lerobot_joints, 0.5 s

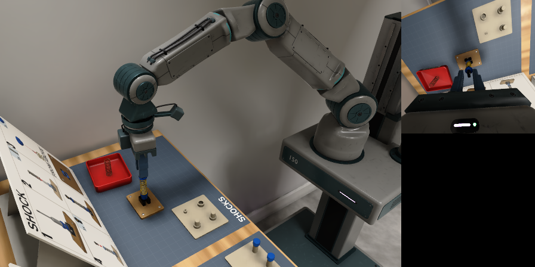R joints 33 46 36 71 -26 71 -163, 663 -140 968, 0 0 -100, 24 97 0, 21. Torso joints 480. Base. Camera 942 448 1517, -50 -65 -57, -81 59 4
{"j1.pos": 32.6, "j2.pos": 46.1, "j3.pos": 35.7, "j4.pos": 70.6, "j5.pos": -26.4, "j6.pos": 71.2, "j7.pos": -163.1, "grip.pos": 19, "t1.pos": 480.2, "forward.pos": 0.0, "left.pos": 0.0, "turn_left.pos": 0.0}

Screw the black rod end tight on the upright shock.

{"j1.pos": 32.6, "j2.pos": 46.1, "j3.pos": 35.8, "j4.pos": 70.6, "j5.pos": -26.5, "j6.pos": 71.2, "j7.pos": -163.8, "grip.pos": 0, "t1.pos": 480.2, "forward.pos": 0.2, "left.pos": 0.0, "turn_left.pos": 0.0}
